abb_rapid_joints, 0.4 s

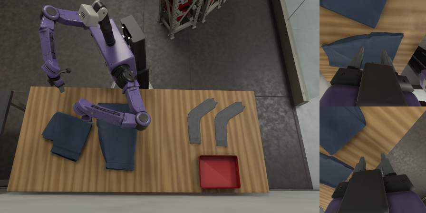R joints 127 10 71 92 -39 -86 83, 469 57 1004, 20 6 -98, 30 -96 0, 46. L joints 128 88 72 129 -27 -132 56, 361 338 984, 0 0 -100, -57 -82 0, 52. Torso joints 670. Base. Camera 202 841 2274, -19 -27 -94, -88 48 4
T_ROB_R: MoveAbsJ [127.2,9.6,71.2,92.5,-38.6,-86.3,83.5], vmax, fine, tool0;
T_ROB_R: g_MoveTo 46.4;
T_ROB_L: MoveAbsJ [127.7,88.1,72.5,129.2,-27.4,-132.3,56.4], vmax, fine, tool0;
T_ROB_L: g_MoveTo 52.2;
Set_torso [669.6];
Set_base [0.0,0.0,0.0];

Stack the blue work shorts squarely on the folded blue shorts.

T_ROB_R: MoveAbsJ [127.2,9.7,71.2,92.6,-38.6,-86.2,83.6], vmax, fine, tool0;
T_ROB_L: MoveAbsJ [127.8,88.3,72.5,129.5,-27.3,-132.5,56.6], vmax, fine, tool0;
Set_base [13.2,1.6,14.1];
